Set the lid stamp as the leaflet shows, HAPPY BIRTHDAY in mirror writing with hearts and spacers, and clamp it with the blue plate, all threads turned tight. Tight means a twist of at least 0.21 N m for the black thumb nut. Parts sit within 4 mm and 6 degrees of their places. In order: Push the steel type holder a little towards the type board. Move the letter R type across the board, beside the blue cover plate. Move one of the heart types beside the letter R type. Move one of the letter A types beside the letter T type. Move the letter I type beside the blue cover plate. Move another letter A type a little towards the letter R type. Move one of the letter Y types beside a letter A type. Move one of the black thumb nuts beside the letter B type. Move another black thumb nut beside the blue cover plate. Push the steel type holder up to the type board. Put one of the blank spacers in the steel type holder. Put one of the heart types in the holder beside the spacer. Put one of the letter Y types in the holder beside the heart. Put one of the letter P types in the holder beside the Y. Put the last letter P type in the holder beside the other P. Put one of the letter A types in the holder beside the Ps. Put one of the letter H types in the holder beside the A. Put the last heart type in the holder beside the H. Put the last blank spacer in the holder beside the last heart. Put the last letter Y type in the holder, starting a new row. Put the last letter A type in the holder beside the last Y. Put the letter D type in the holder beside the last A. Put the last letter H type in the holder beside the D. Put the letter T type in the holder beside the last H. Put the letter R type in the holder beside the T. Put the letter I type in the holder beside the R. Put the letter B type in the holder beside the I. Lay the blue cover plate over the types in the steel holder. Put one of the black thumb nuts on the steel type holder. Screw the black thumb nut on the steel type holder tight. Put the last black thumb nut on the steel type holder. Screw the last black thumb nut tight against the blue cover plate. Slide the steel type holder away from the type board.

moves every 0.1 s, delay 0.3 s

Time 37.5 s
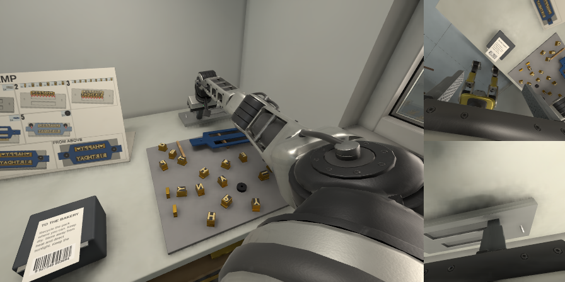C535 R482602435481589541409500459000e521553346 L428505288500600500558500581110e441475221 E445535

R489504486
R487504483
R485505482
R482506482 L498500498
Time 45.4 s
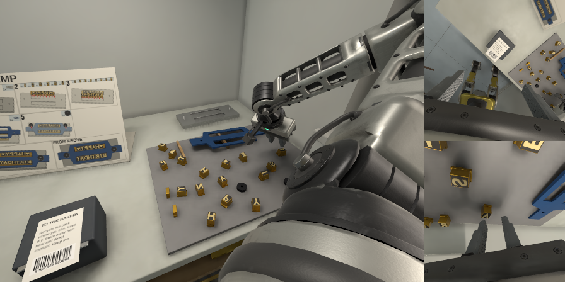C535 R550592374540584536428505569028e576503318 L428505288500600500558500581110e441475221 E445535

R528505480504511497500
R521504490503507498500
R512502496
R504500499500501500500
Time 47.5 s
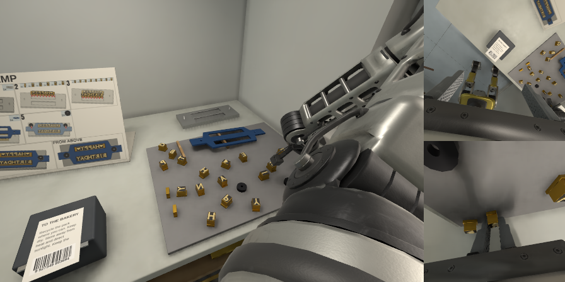C535 R577600357559576527458500591017e577499314 L428505288500600500558500581110e441475221 E445535

R500498500e485490506
R500492500e491489499
R500485500e496487492
R498482500e497487489
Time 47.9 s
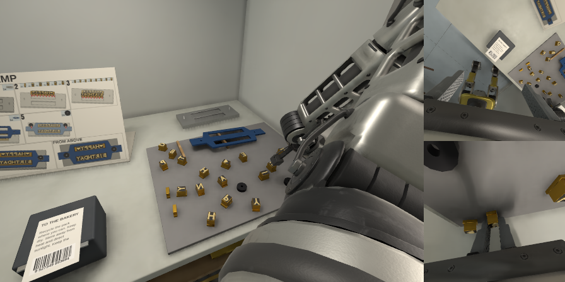C535 R577600357559576527458500591017e571495317 L428505288500600500558500581110e442475221 E445535

R492483501
R481488503
R467492506
R452497508
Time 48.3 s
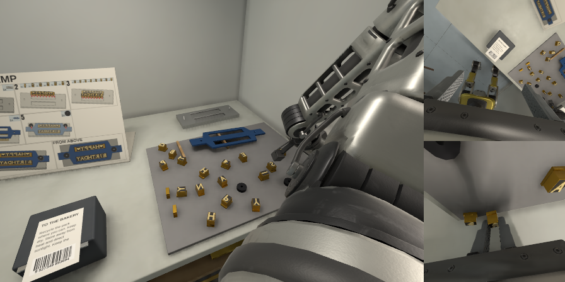C535 R577596357559576527458500591017e568490315 L428505288500600500558500581110e441475221 E445535

R443500509
R439500510e486528533
R442500509e484529532
R449500508e487532528
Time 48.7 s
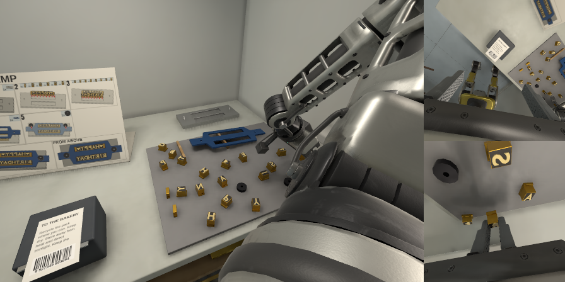C535 R563591359559576527458500591017e566492318 L428505288500600500558500581110e441475221 E445535

R455500507e489535524
R458500507e486532522
R461499507e473513518
R461499507e457488513
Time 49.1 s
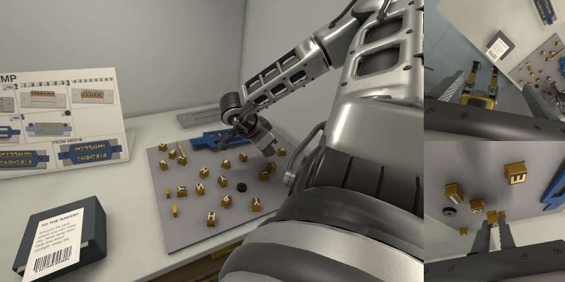C535 R539591363559576527459500591017e561505332 L428505288500600500558500581110e442475221 E445535

R458500507e448481509
R453502507e442484506
R452504507e444492504
R461507505
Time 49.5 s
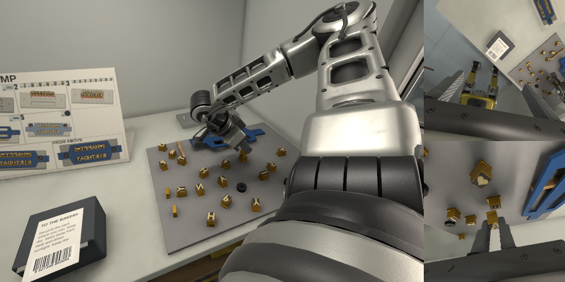C535 R522591366559576527459500591017e549510340 L428505288500600500558500581110e441475221 E445535

R476510503
R490513502
R498515501
R500513501
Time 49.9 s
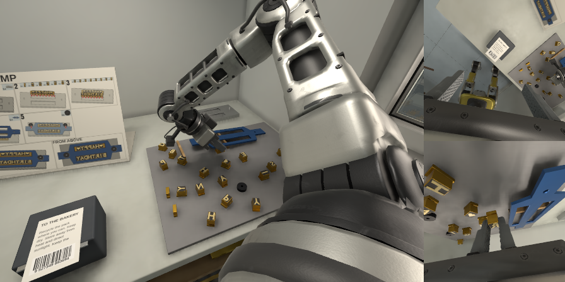C535 R503593368559576527458500591017e526506342 L428505288500600500558500581110e442475221 E445535

R501510501
R500506500
hold
R500501500
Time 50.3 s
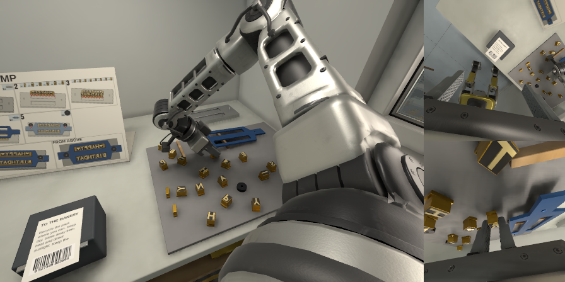C535 R500598369559576527458500591017e521509343 L428505288500600500558500581110e442475221 E445535

hold
hold
R500500500
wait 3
R500500500500500500511
hold
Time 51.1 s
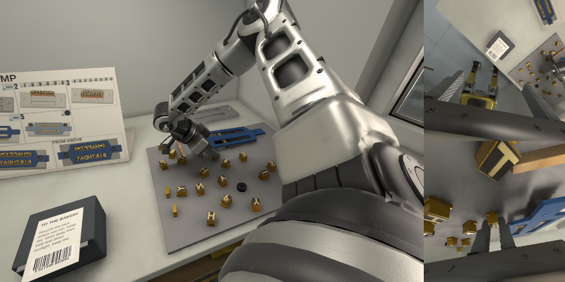C535 R500600369559576527458500591017e521510343 L428505288500600500558500581110e441475221 E445535

hold
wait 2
R500496500
R501492500
R501487500
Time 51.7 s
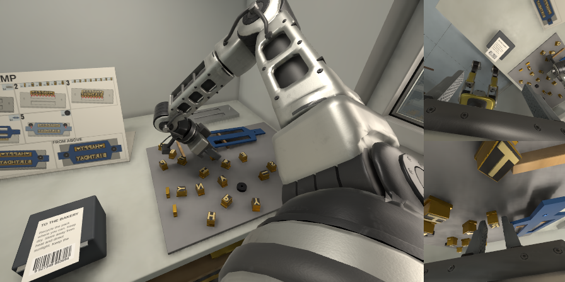C535 R500600369559576527458500591028e521510343 L428505288500600500558500581110e441475221 E445535

R501485500500500500505
R506487498
R515492496500500499500
R531494493501501498500
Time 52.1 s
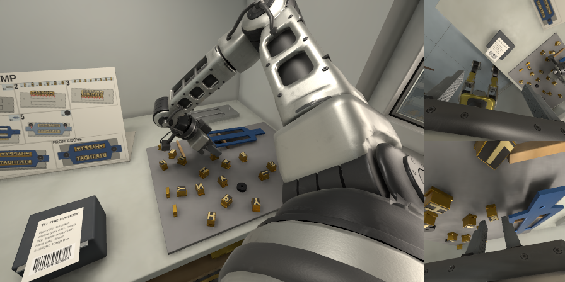C535 R500596369558576527458500591028e522508342 L428505288500600500558500581110e441475221 E445535

R546493489501501497500
R555494486501501497500
R558496486501501497500
R558498485501501496500
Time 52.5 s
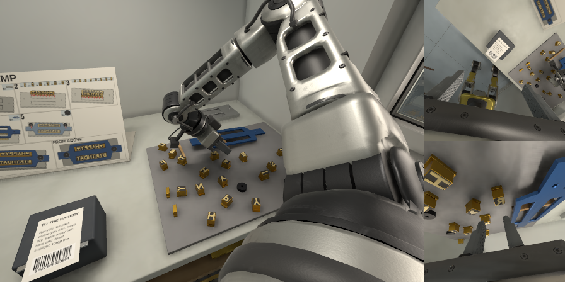C535 R510592367560575527459500591033e530505341 L428505288500600500558500581110e442475221 E445535

R559499484501501496500e534485478
R560498485502501496500e519471474
R561496486502502496500e511466472
R563492486502502496500e507465469
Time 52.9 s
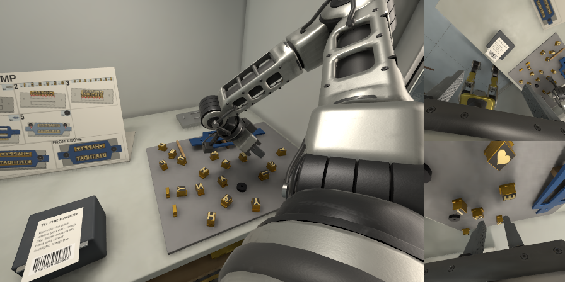C535 R535591360563572528460500591033e553505336 L428505288500600500558500581110e441475221 E445535

R564487486502502496500e513469464
R560497484501501496500e525490471
R553515483501501496500e523507488
R542520487501501497500
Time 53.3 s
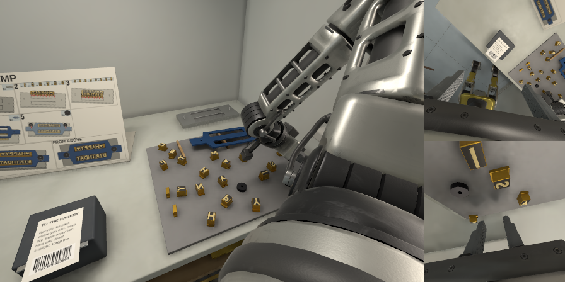C535 R558589355567569528461500592033e559492324 L428505288500600500558500581110e441475221 E445535

R530511494
R517502498
R507500500
R501500501500500499500
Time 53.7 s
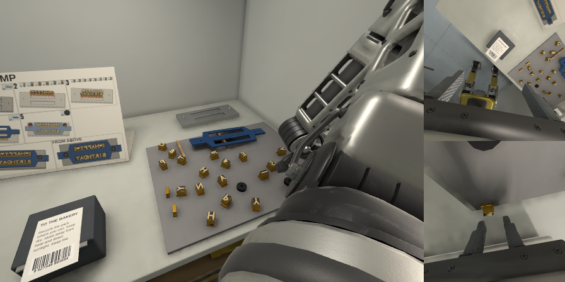C535 R581593347570565528463500593033e567491317 L428504288500600500558500581110e441475221 E445535

hold
hold
R501503499500499500500
R501507499e507508502
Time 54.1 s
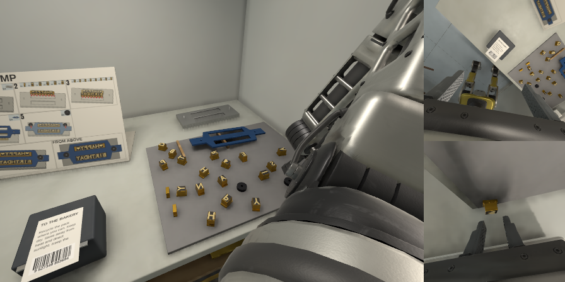C535 R584593347571564529463500593033e567491316 L428505288500600500558500581110e442475221 E445535

R500511499500499500500e510513504
R500513500e509515506
R500511500e505512505
R500507501500500500480
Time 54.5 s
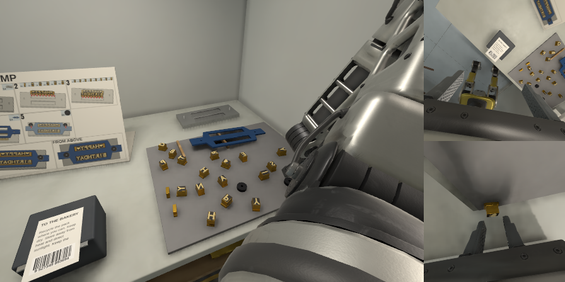C535 R585595347571564529462500592033e568492317 L428505288500600500558500581110e442475222 E445535

R500503500
hold
hold
R500500500
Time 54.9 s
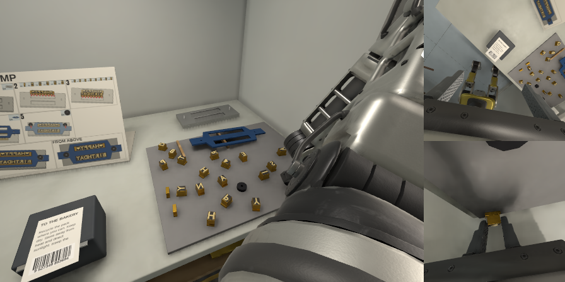C535 R585599347571564530461500592026e571497319 L428504288500600500558500581110e442475221 E445535

R500494500
R499487500
R498483500
R495482500
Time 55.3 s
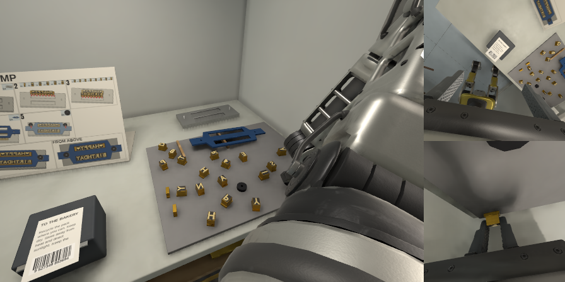C535 R585599347571564530461500592021e571497319 L428505288500600500558500581110e442475221 E445535

R480483497500499500500
R464483498500498500500
R458482512500497499500
R458483526500496500500
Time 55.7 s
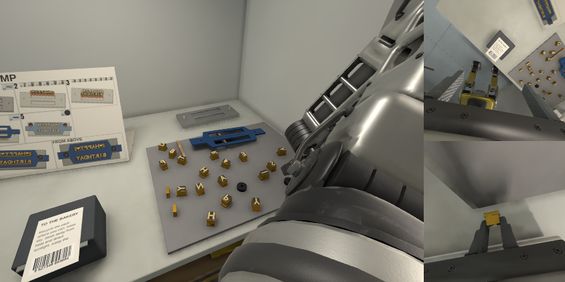C535 R584593347571564530461500592021e570492315 L428505288500600500558500581110e442475222 E445535

R451495526500495500500
R443509519500495500500
R443515513500495500500
R450513509501495500500
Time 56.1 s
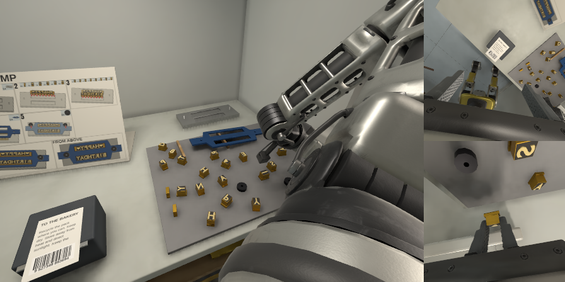C535 R567585352569564533457500590021e569493316 L428505288500600500558500581110e442475222 E445535

R466507505
R481503503
R488500503500499500500
R488500502500498500500
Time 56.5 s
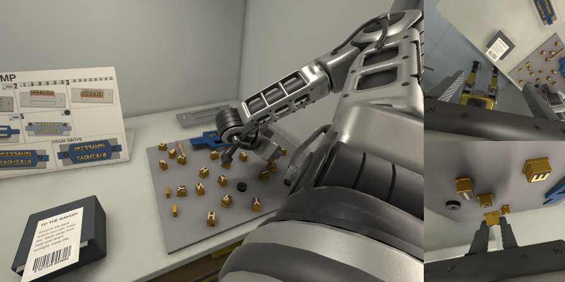C535 R542590358567564538450500587021e567515332 L428505288500600500558500581110e442475221 E445535

R488500502e496517505
R488499502e493511506
R489500502500499500500e494507505
R490500502e491502505
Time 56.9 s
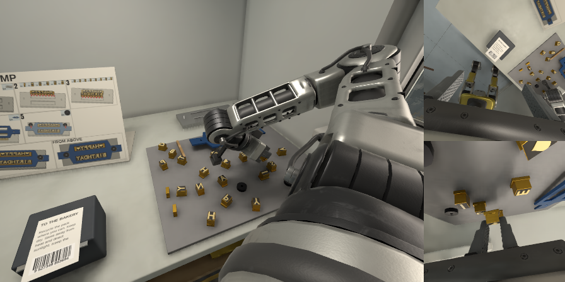C535 R536590359566564539449500586021e566527336 L428505288500600500558500581110e442475221 E445535

R489499502e489498506
R483499503500499500500e478486510
R473500504500497500500e461469513
R464501504500497501500e449464513
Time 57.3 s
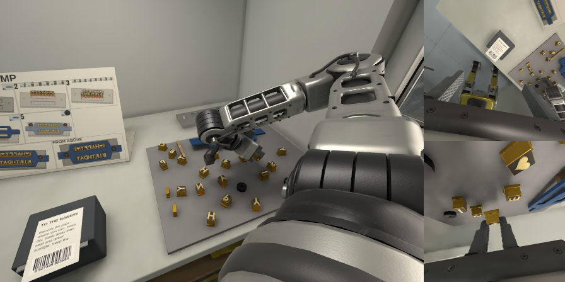C535 R531590360566564540448500586021e563530338 L428505288500600500558500581110e441475221 E445535

R457500504500497501500e442467509
R450500504499496500500e432467503
R446500504500495500500e432476498
R446501503500495501500e443491496
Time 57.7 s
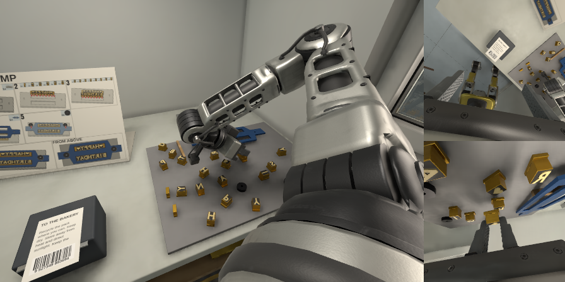C535 R521590362565564542446500584021e548519343 L428505288500600500558500581110e442475221 E445535

R454504501500496501500e457501497
R468507501
R481511501500498500500
R493514500
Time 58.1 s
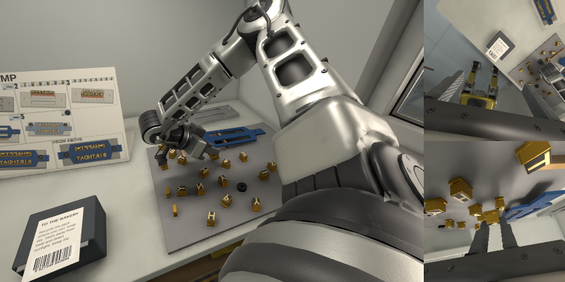C535 R499591363562564546441500581021e520510343 L428505288500600500558500581110e442475222 E445535

R499515500
R501512501
R500508500
R500505500
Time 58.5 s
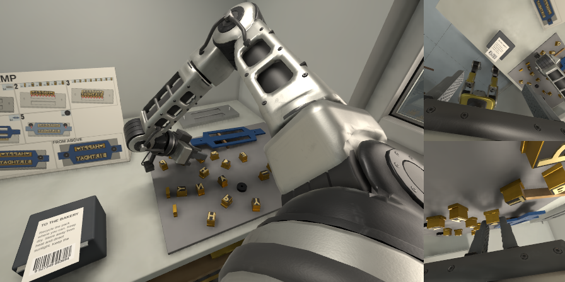C535 R489595363561564547438500579021e510513342 L428505288500600500558500581110e442475221 E445535

hold
R500504500499500501500
hold
hold
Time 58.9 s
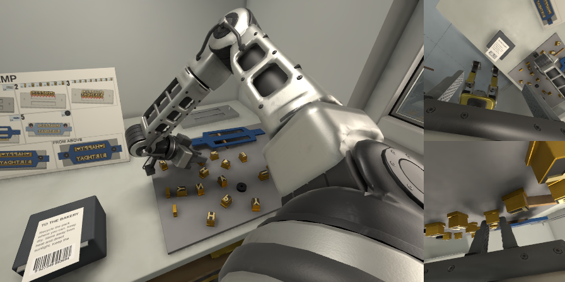C535 R489599364561563548438500579021e508515343 L428505288500600500558500581110e441475222 E445535

R500500500500500500500
hold
hold
hold
R500501501500500500512
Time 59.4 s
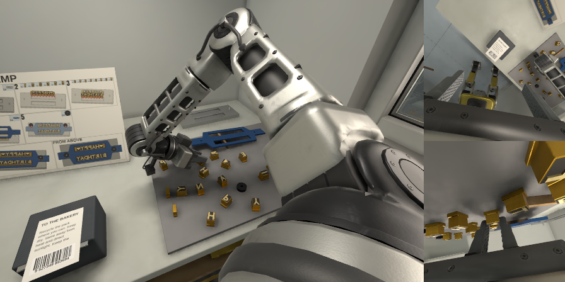C535 R489599364561564548439500579021e508515343 L428505288500600500558500581110e441475222 E445535

hold
R500500500
hold
R500499500
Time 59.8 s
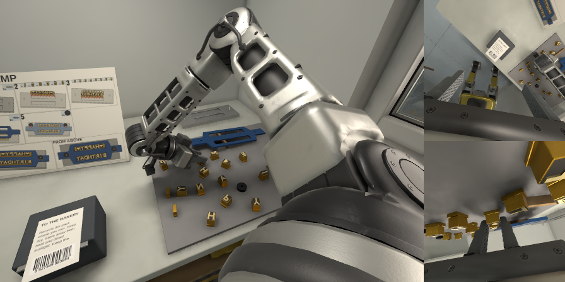C535 R489599364561564548438500579023e508515343 L428505288500600500558500581110e441475221 E445535

R500497500
R500493499499500501500
R501488499
R502485500500500501495
R507488501499501502500
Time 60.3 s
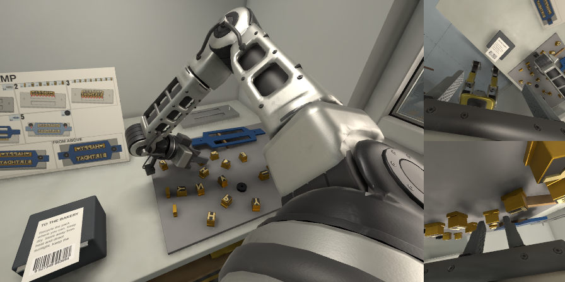C535 R489598364561564548438500579033e508514342 L428505288500600500558500581110e442475221 E445535

R514493503498502505500
R527495505497504510500
R538495506496506514500
R541497506495506515500
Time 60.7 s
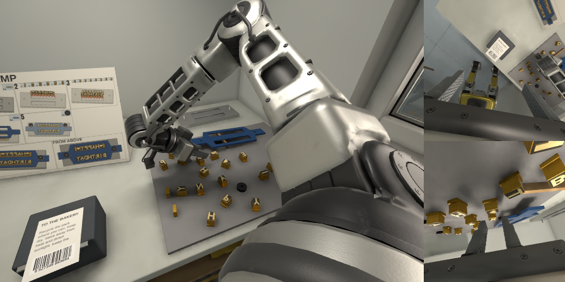C535 R490593364560565547438499579028e513511342 L428505288500600500558500581110e442475221 E445535

R540499506495506514500e582532492
R534500505495506512500
R526502504496505509500
R520502503497503507500
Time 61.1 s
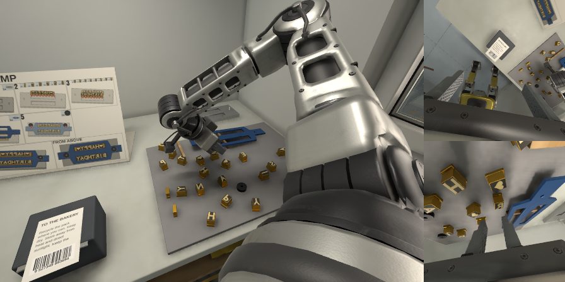C535 R505591366549578538445493584028e540512343 L428505288500600500558500581110e441475221 E445535

R519502503497503507500e528578479
R522502503496504507500e520564476
R532501504495506509500e520547471
R538501505494508512500e523532468
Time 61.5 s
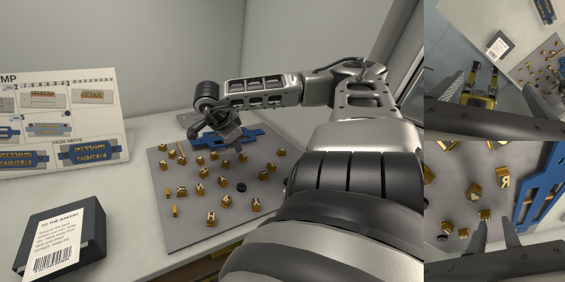C535 R516592368539587531452491587028e566538336 L428505288500600500558500581110e441475221 E445535

R545503506493509513500e524518468
R547503507491509514500e524508470
R546504507491509514500e520501475
R543505507491509513500e514503480
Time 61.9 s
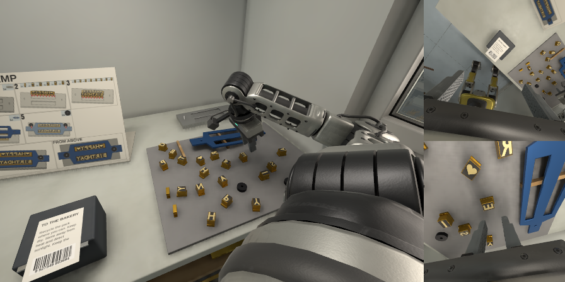C535 R529592369526594520461491592028e575560324 L428505288500600500558500581110e441475221 E445535

R534506505493507511500e507505487
R522505503495505507500e504501493
R511502502498503503500e503497497
R504500501
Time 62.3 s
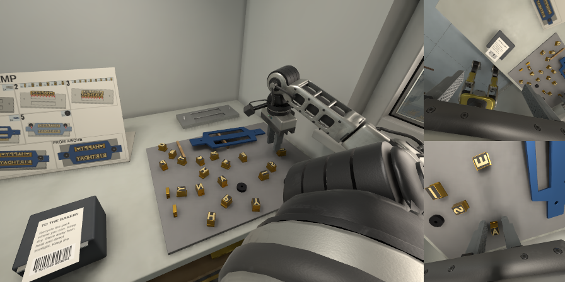C535 R549594372507600505475497597028e583563313 L428505288500600500558500581110e441475221 E445535

hold
hold
R500504500
R501508499
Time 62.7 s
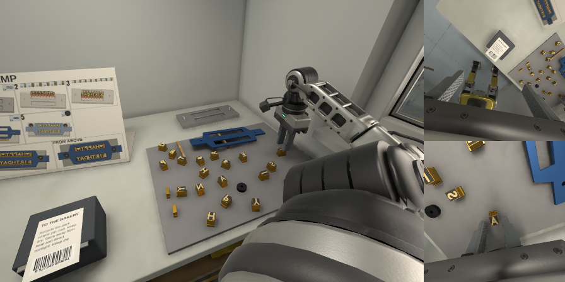C535 R555595373500600500480500598028e585563311 L428505288500600500558500581110e441475221 E445535

R501512499
R500513500
R500511500
R500507501
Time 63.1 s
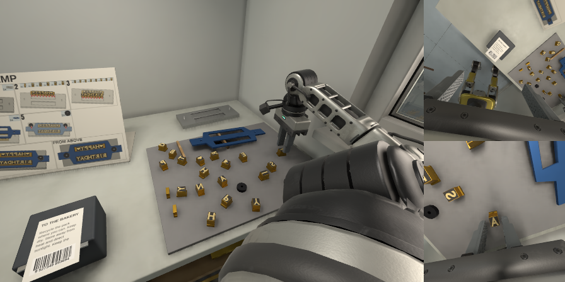C535 R555598373500600500480500598028e585563310 L428505288500600500558500581110e441475221 E445535

hold
R500501500
R500500500500500500480
hold
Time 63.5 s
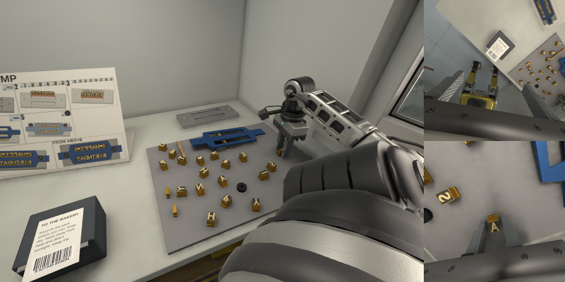C535 R555602373500600500480500598028e585564309 L428505288500600500558500581110e441475221 E445535

hold
hold
R500499500
R500493500
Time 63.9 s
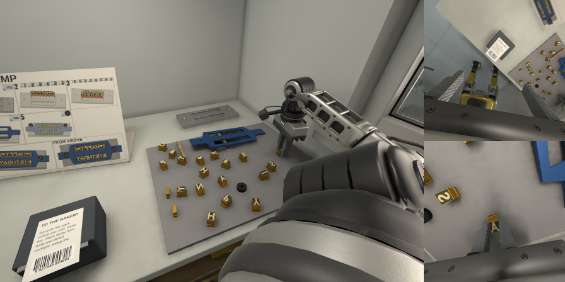C535 R555602373500600500480500598017e585564309 L428505288500600500558500581110e441475221 E445535

R500487500
R499483499
R496482499
R486486496499499500500
R474491492499497500500
